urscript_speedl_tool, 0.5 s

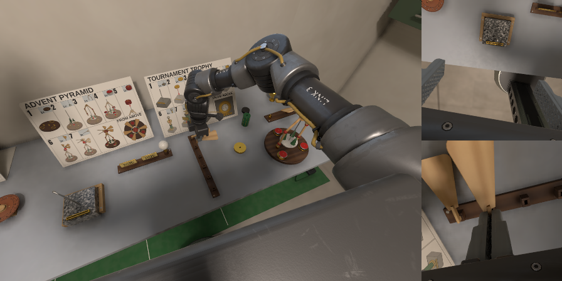R -52 642 473, -4 100 -1, 35 0 -94, 3. L -528 242 204, 0 100 0, 96 0 30, 110. Base. Head -17 54. Camera 1491, 0 81 58, 100 0 0

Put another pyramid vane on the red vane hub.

speedl(in_tool([0.105, 0.040, -0.221, 0.01, 0.00, 0.44]), a=5) # right
rq_move(255) # right
speedl(in_tool([0.000, 0.000, 0.000, 0.00, 0.00, 0.00]), a=5) # left
rq_move(0) # left
set_base([0.000, 0.000, 0.000])
set_head([0.00, 0.00])
